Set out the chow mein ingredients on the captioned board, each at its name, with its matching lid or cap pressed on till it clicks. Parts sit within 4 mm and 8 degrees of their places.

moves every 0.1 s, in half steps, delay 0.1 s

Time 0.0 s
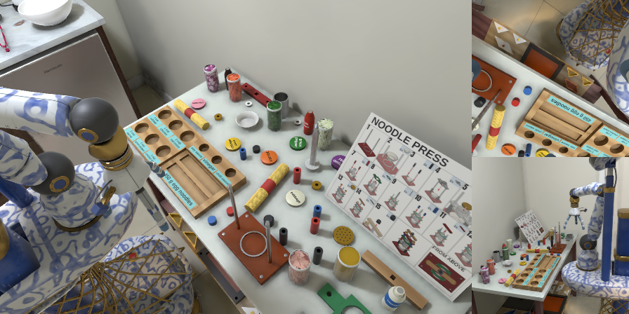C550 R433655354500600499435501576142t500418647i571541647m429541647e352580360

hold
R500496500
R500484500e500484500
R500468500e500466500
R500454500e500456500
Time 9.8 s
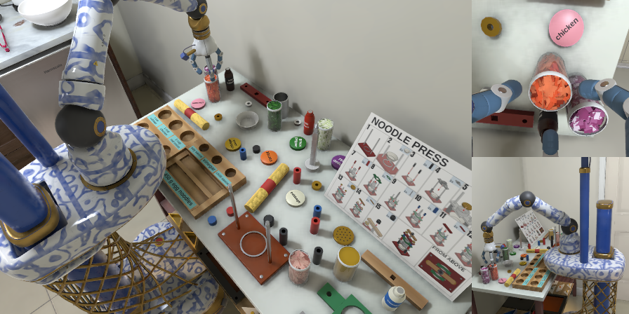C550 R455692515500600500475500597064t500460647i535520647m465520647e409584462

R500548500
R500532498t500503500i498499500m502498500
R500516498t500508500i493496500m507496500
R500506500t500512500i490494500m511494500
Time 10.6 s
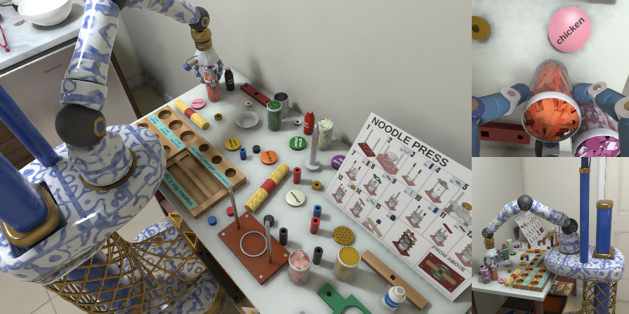C550 R454701515500600500475500597048t500468647i528517647m473515647e411589466

R500496500t500513495i484489493m515492493
R498476498m514493494
R495454497m513493495
R482434488
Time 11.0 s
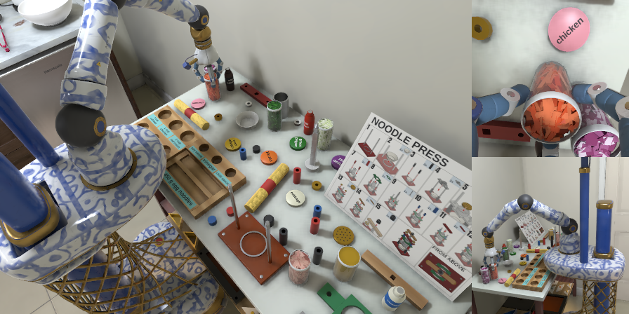C550 R454698515500600500475500597046t500469646i528517646m475515645e410588465

R469424479
R450430467
R433442458500500502500
R420462451e450446447
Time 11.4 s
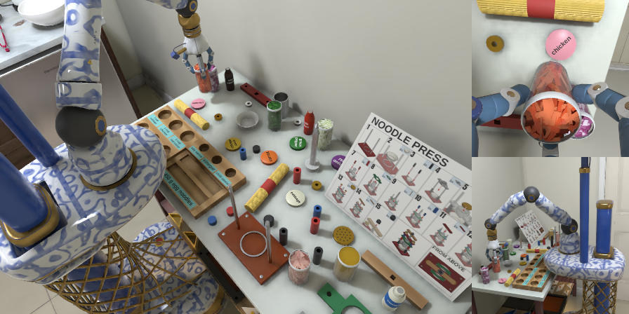C550 R446684510501600500475500597046t500469646i528517646m475515645e405577458

R409480445i485488493e448450446
R404496440e454458448
R404504440500500502500e460462447
R404510440
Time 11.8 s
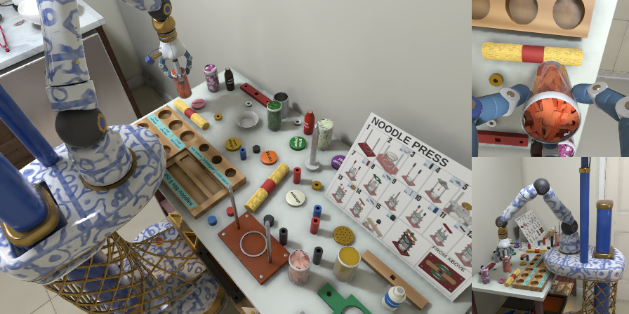C550 R427680498501600500475500597046t500469646i528516646m475515645e394566446

R404512440
R404514442
R404516442
R408516442
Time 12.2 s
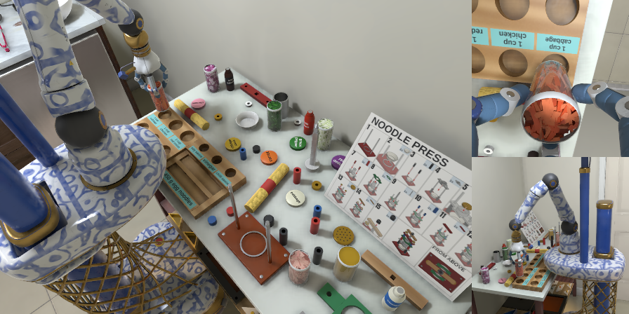C550 R407683485501600501475499597046t500468646i528516646m475515645e387560435

R415518446
R431518457
R451518470
R477510485
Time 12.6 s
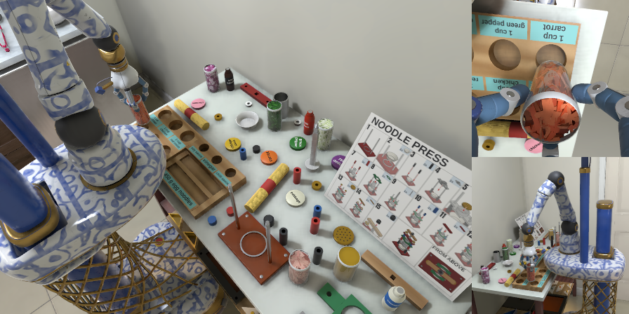C550 R391687475501600501475500597046t500468646i528516646m475515645e383558428

hold
R500498500
hold
R500500500
R499506494i485487493m512494496
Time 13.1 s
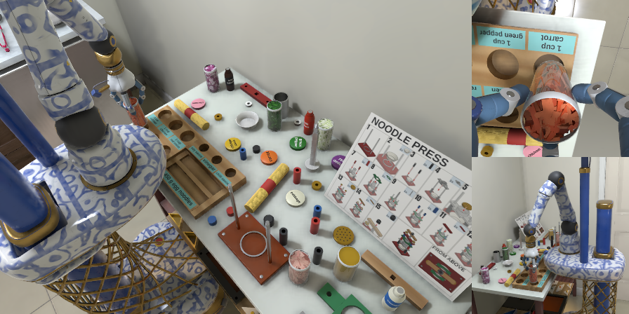C550 R389688473500600500475500597046t500468646i528516646m475515645e382558428

R498514489
R500520492
R500522498
R500526500
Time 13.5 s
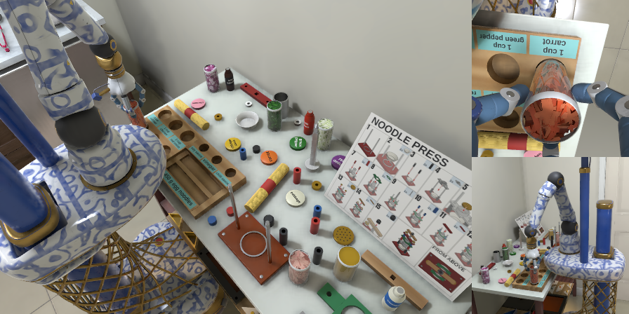C550 R389691472500600500475500597046t500468646i528515646m475515645e382559430

R500528500e490514529
R500524500
R500516500
R500508500
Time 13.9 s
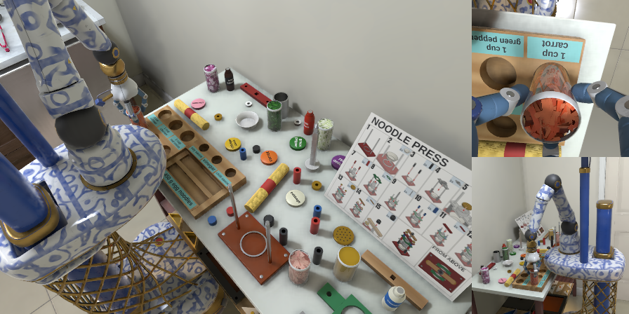C550 R389697472500600500475500597046t500468646i528515646m475515645e380561436

hold
hold
Rt500506498i492494497m506496498
R500498498t500501500i499500500m501500500
Rt500499500i501500500m499501500
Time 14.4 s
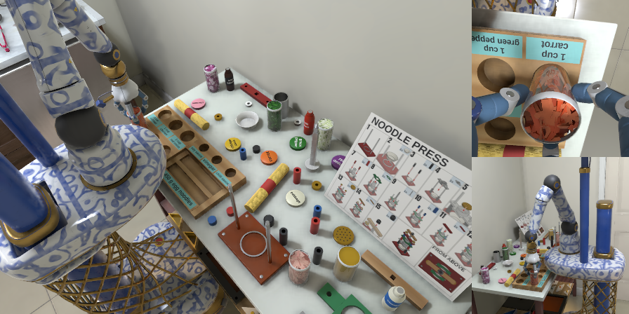C550 R389698472500600500475500597046t500468646i528516646m475515645e380562437

R500494500t500499500i501500500m499501500
R502476500500502500500t500498500i502500500m498501500
R505456503500504500500t500497500i502501500m498501500
R514436509500508500500t500496500i503502500m497502500
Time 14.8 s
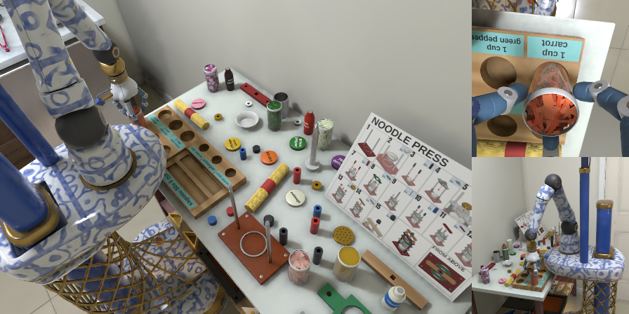C550 R389695472500600500476500597051t500466646i530517647m473516646e380561435

R527428518500510500500t500498500m498501500
R545436532500512500500t500499500m497502500
R563450543500516500500t500499500m497501500
R579472555498518500500i500501500
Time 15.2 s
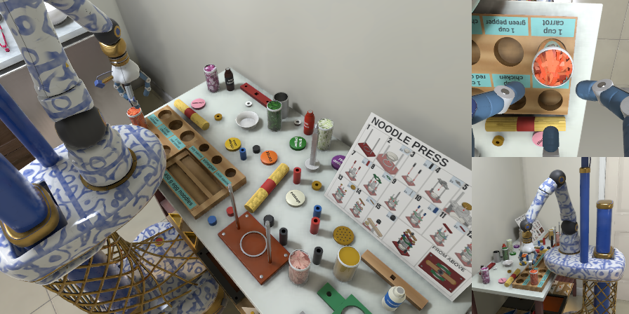C550 R396681477500600501483499599057t500463646i533518647m470518646e384556425

R588490559500518500500t500502500i497499500m501499501
R593502564500518500500t500505500i495498500m503498501
R593508564500518498500e511536574
R593510564500518498500t500501500i499500500m501499500e516540573
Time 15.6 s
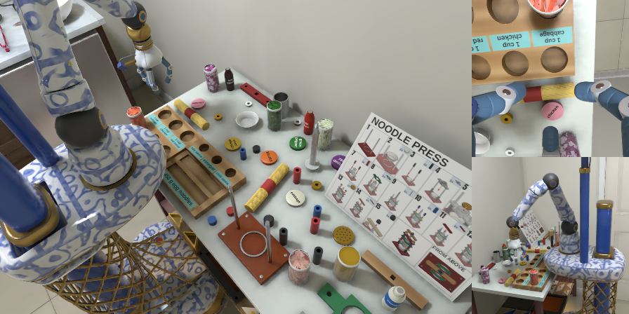C550 R415679490499600500497500600053t500465646i530517647m470517647e387560435

R592510562502518498500t500504499i494497498m506496498e525542568
R593512562502518498500t500502500i499499500m502499500
R591512564502518498500t500504499i494496498m506497498
R589512565502518498500t500500501i501500501m499501501
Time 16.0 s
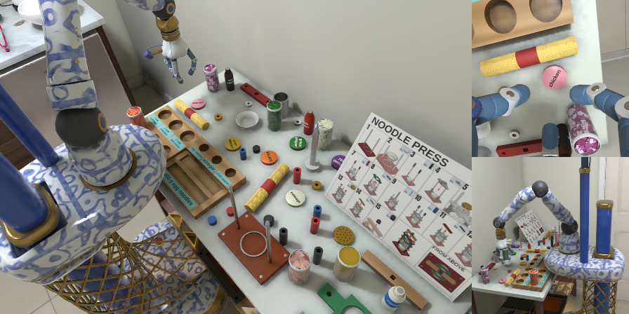C550 R434682503499600499510501599045t500469646i526515646m474515646e393569450

R591510564502518498500
R591512564500518498500
R591512564500518498500
R587514563502518498500
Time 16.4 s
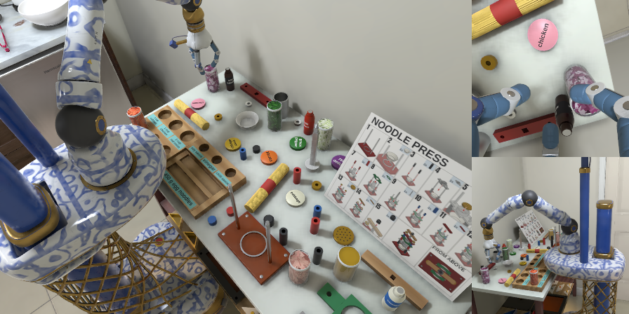C550 R453684517499600499523501597046t500469647i527515646m473516647e403582462

R580516557502516498500e556580538
R564520548502512498500
R542520533502508498500
R523512517502506498500
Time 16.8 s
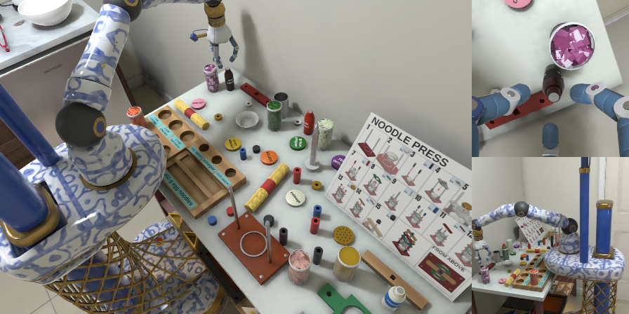C550 R468688528499600499534501594046t500469647i527515647m473516647e415599470

hold
hold
hold
hold
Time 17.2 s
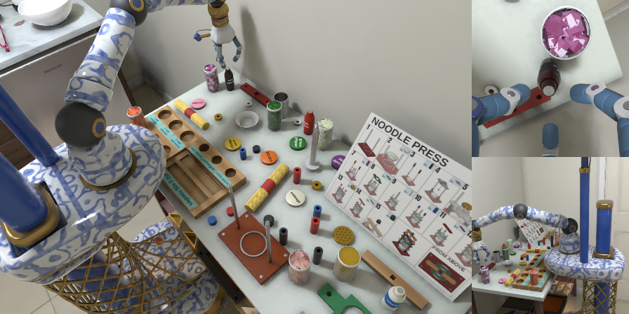C550 R470689529500600500535500594046t500469647i527515647m473516647e418603471

R500514498
R500532498
R502546498
R500552498
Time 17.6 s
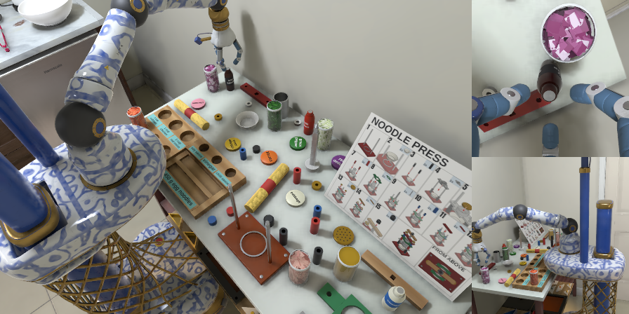C550 R470693529500600500535500594046t500469647i527515647m473516647e418604472

R500554500
R500554500
R500542500
R500528500t500503500i498499500m503498500
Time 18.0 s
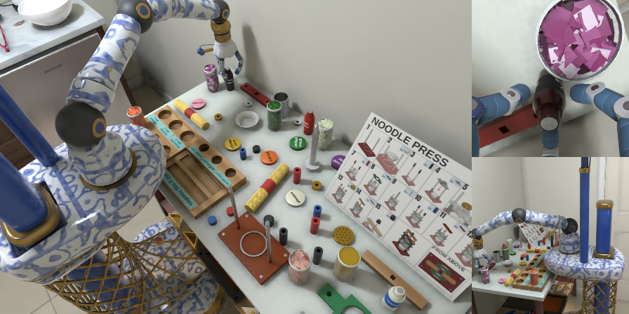C550 R470705529499600500535501593046t500469647i527515647m473516647e420609473

R500514500t500509500i493496500m508495500
Rt500513500i490494500m511494500
Rt500511500i490494500m510494500
R500500500t500502498i497498498m504498498
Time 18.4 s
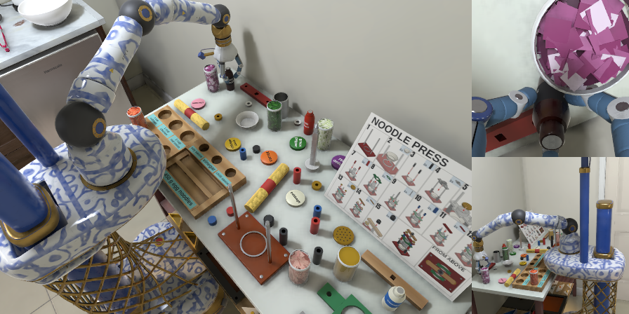C550 R470708529500600500535500593031t500477647i521512647m480512647e420611474

Rt500506495i491495494m509494493
Rt500511493i484491490m516491490
R500496498t500512494
R500476498i485492493m514492493
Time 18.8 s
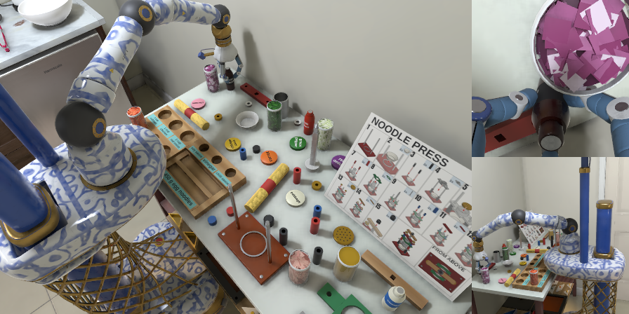C550 R470708529500600500535500593029t500478646i520511645m481511645e420611474

R499452494
R495428483
R490418467i486491493m515492493e471432480
R486422448
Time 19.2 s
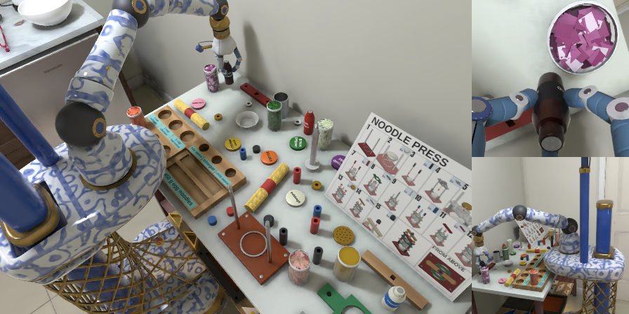C550 R470697526500600500535500594028t500478645i520512645m481511645e419605472

R483438431
R481456414
R478474399
R473492392
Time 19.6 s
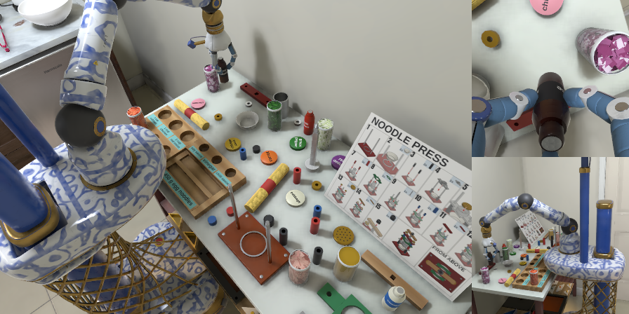C550 R466685511500600501535499594028t500478645i520511645m481511645e412587464

R472504388
R472510386
R472514386498502502500e487456452
R473516390e491464455
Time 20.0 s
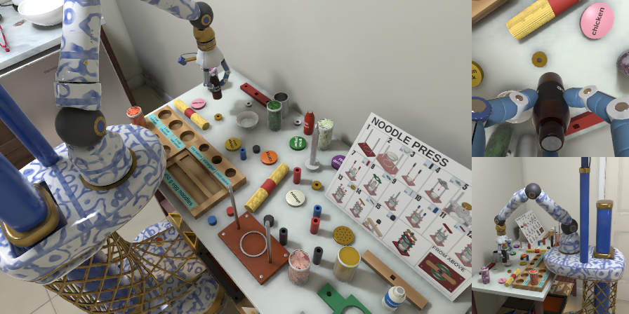C550 R460686488500600501535499594028t500478645i520511645m481511645e408573453

R472518388e496466452
R472518388e500468451
R472520388e504472452
R475520393e509476455
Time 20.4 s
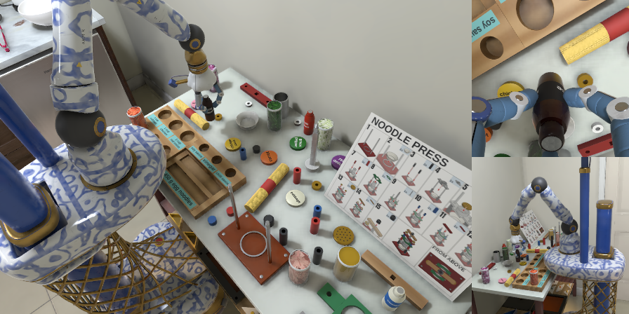C550 R455690464500600501535499594028t500478645i520511645m481511645e407566442

R476520399e512480460
R480522420e516490473
R485522444e515496485
R492512470e509500496
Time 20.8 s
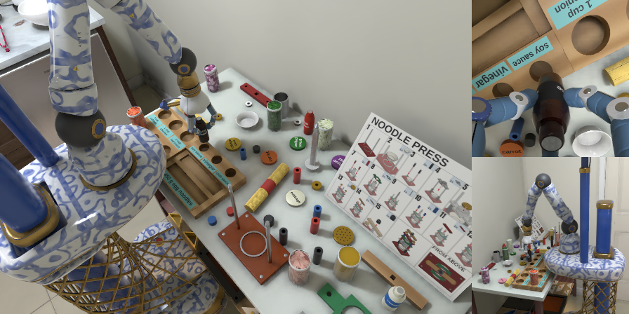C550 R450694445500600501535499594028t500478645i520511645m481511645e409561433

R498504489e502500500
Re500502502
hold
R500500500
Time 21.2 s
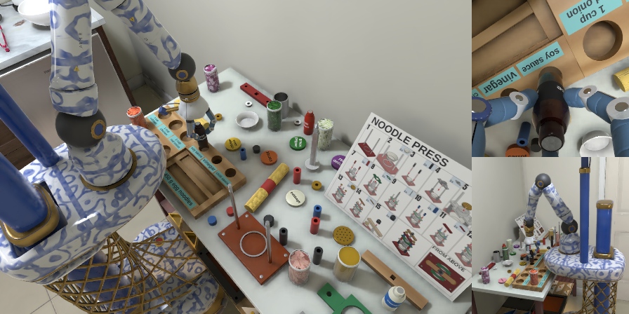C550 R450695443500600500535500594028t500478645i520511645m481511645e411562432

R498506500
R498514500t500511496i486490493
R500520500
R500522500
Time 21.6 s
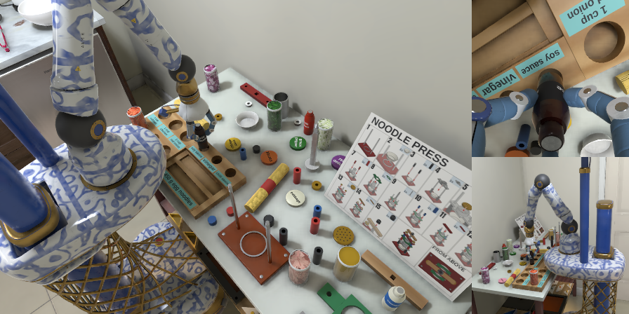C550 R449697443500600500535500594029t500478646i520511645m481511645e412562433

R500526500
R500528500
R500524500
R500518500
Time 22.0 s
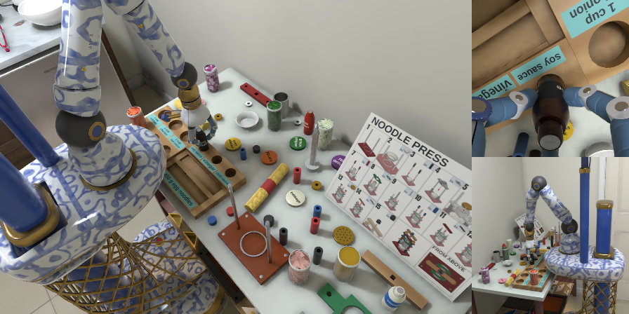C550 R449703443500600500536500593029t500477646i520511645m482510645e417565436

R500510500
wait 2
R500500500t500509496i489493494m510494495
R500498500t500503499i496498499m504498499
Rt500499500i501500500m499500500
R500494500t500499500i501501500m499501500
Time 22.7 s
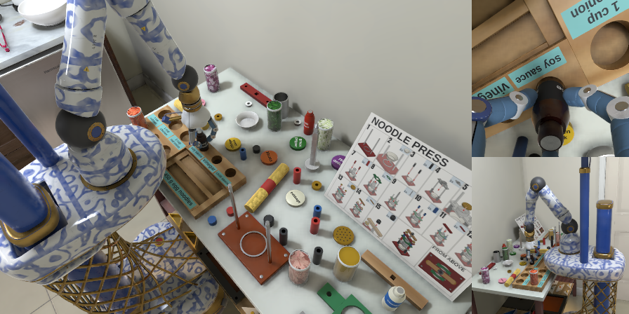C550 R449705443500600500535500593029t500477646i521511645m481511646e419566437

R500478500t500498500i501501500m499501500
R500458500t500498500i502501500m498501500
R500434500500502500500t500495500i504502500m495503500
R504422499500504500500t500495500i504503500m495503500
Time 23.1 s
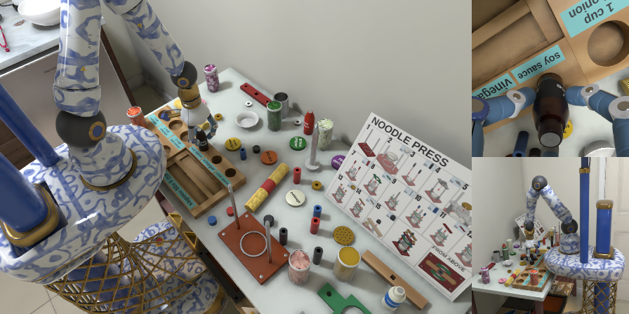C550 R449700443500600500535500593034t500475646i523512646m479512646e415564435

R522430494500510500500m495503500
R543450490500514500500t500498500e487490485
R566480489500518500500i501501501m498501501
R580510486500520500500
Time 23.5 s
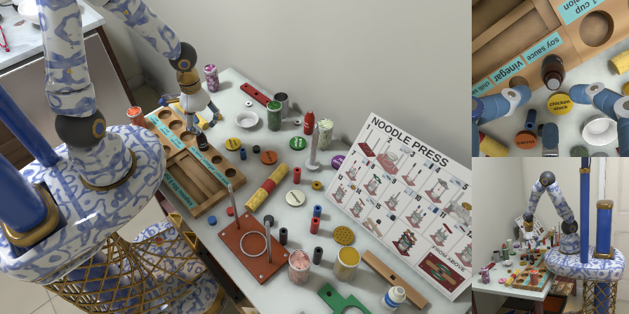C550 R454686442500600501541499591044t500470646i526515646m474515646e407558427

R591534482498522500500
R594544480498524500500t500496500i503502500m497502500
R594548480500524498500t500491501i507505500m493504500
R593548482500524498500t500488501i510506500m490506500
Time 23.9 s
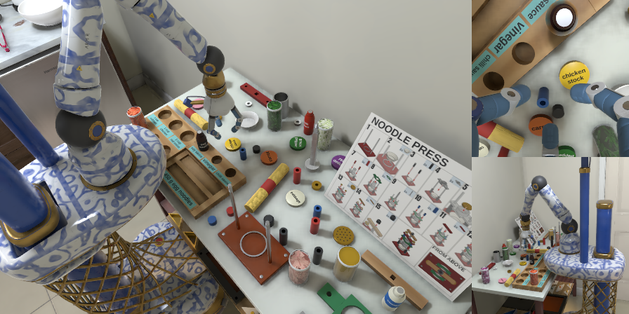C550 R472692439499600500555501583047t500469646i528516647m473516647e420566436

R593548482500524498500t500491500
R591548482500524498500e572564519
R587546483500522498500e567566514
R579544485500520498500e560562508
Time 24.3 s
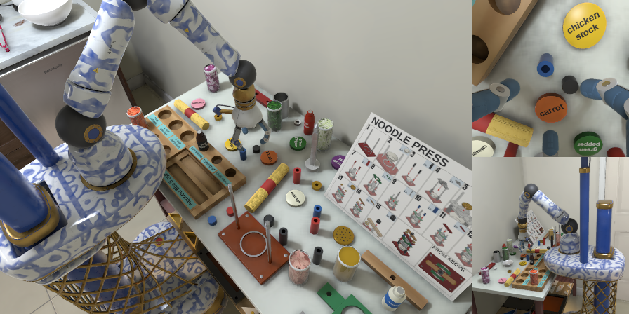C550 R491702435499600500569501572069t500457647i537521647m464521647e437579441

R555538489500514498500
R534532493501510496500
R515518497
R504506501
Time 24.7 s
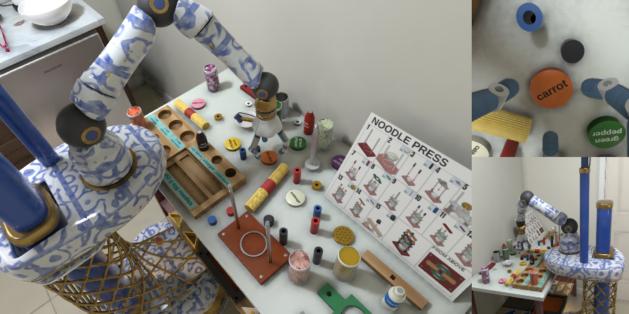C550 R504710433499600500577501564070t500457646i537522647m463522647e447590443

hold
R500500500500500500500
hold
hold
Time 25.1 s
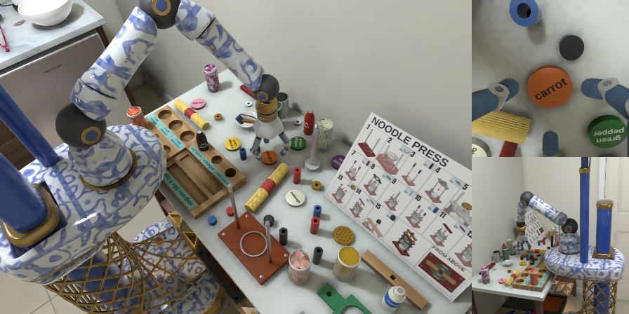C550 R504711433500600500577500563070t500457646i537522647m463522647e447591443

R500514502
R498528502
R500532500
R498528498
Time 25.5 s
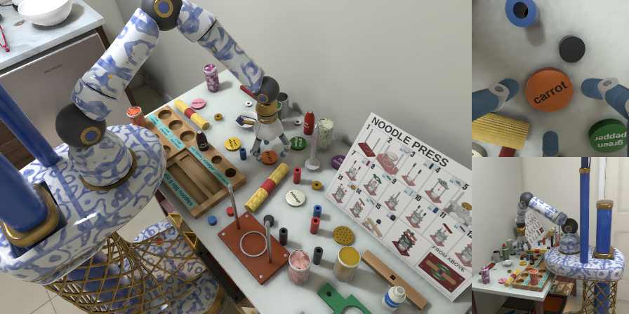C550 R504714433500600500577500563070t500457646i537522647m463522647e448592443

R500524500
R500522500t500503500i497498500m503498500
R500514500t500508500i493496500m507496500
R500506500t500512500i489494500m511494500
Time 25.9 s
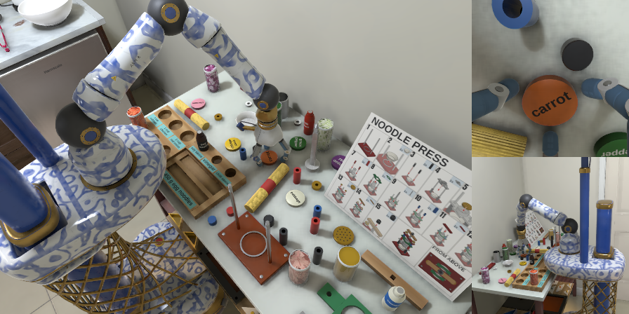C550 R504720433500600500578500563069t500457646i537521647m463521647e451596443

Rt500512500m510494500
Rt500505500i490494500m505497500
Rt500501499i499499499m502499499
Rt500508497i489494496m512493495
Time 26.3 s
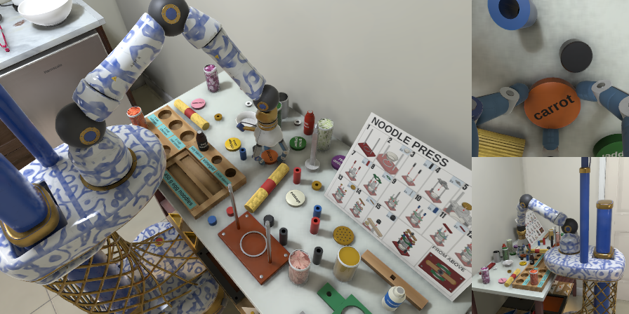C550 R504720433500600501577499563053t500467647i532518647m471517647e451596442

R500502498t500517494i479488492m521487491
R498482500t500522492i472484488m527484487
R494456501i473485489m525484488
R480426506i474485489m525485488e458450506
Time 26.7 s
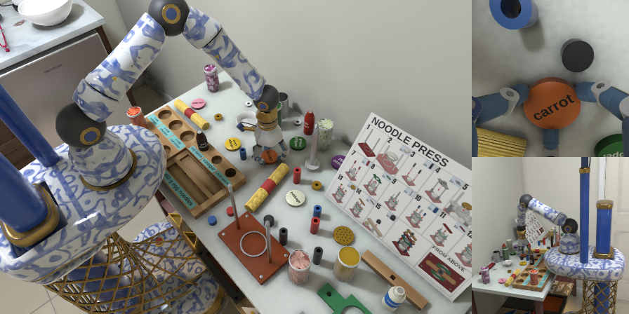C550 R504719433500600500578500563050t500468646i531518646m473516646e451595442

R467410510e442438506
R449410518
R434414523
R421424529
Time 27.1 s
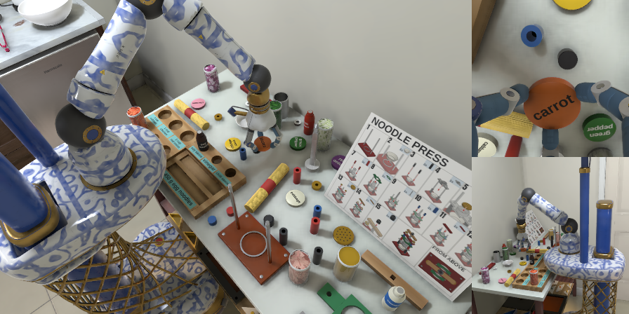C550 R498702435501600500577499563050t500468646i530518646m473516646e439582443

R410436531502502502500
R403448533
R399454534
R399460536i475484489
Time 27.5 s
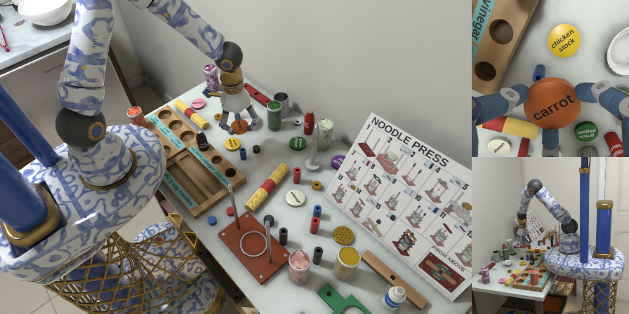C550 R480688441501600501578499563050t500468646i530518646m473516646e420568439

R397464536e415462466
R394470538e421466459
R392474539e431470449
R392482539e446474446
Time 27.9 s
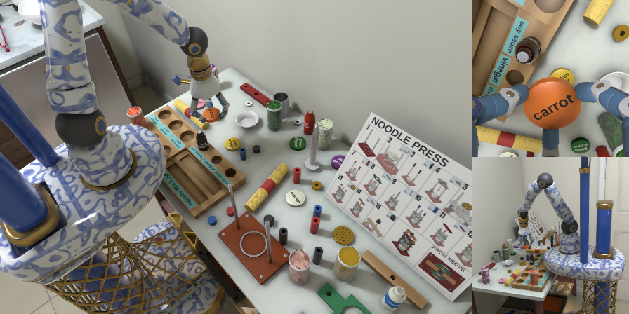C550 R458680449501600500578499563050t500468646i531518646m473516646e402559432

R392488539e458478445
R392494537501500504500e469484451
R390500537
R390506539
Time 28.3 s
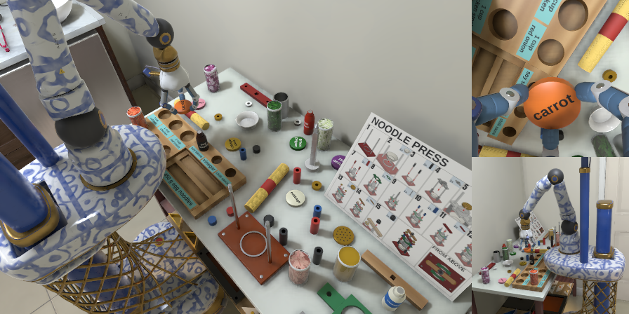C550 R435677456501600500578499563050t500468646i531518646m473516646e392555420

R392510539
R392512539
R394516538
R394518538
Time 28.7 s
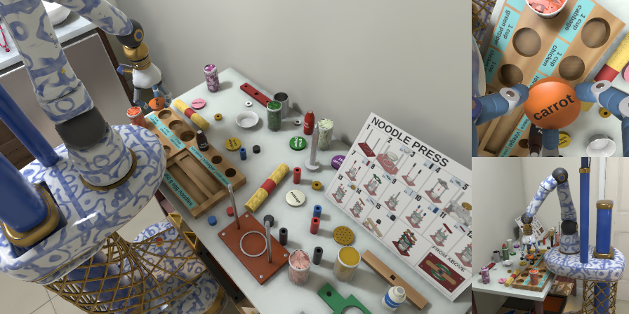C550 R413679464501600500578499563050t500468646i531518646m473516646e387554417

R401520537
R421522529i475483489
R445520521
R471512510
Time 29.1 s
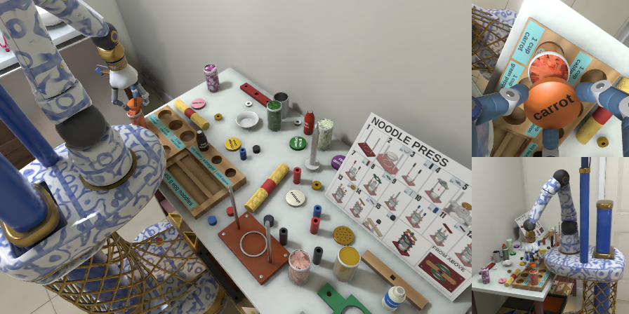C550 R392683471501600500578499563050t500468646i531517646m473516646e378556422

hold
R500500500
hold
R500502500
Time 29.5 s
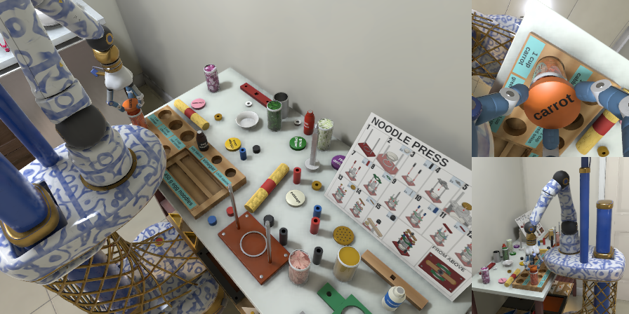C550 R389685472500600500578500563050t500468646i531517646m474516646e376557424

R503508496
R505516495
R503516496t500522491i475484489m523484488
R500514498e487508514
